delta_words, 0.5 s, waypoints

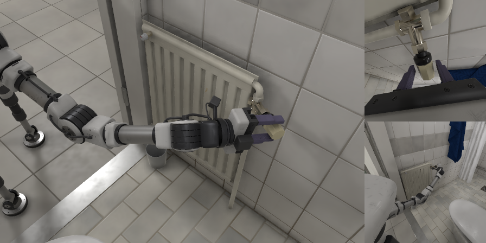R 223 584 493, 95 18 24, 17 -98 6, 53. Camera 1179, 0 75 66, 100 0 0

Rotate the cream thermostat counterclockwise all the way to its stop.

R up 1 near 2 tipnear 10 tipleft 30
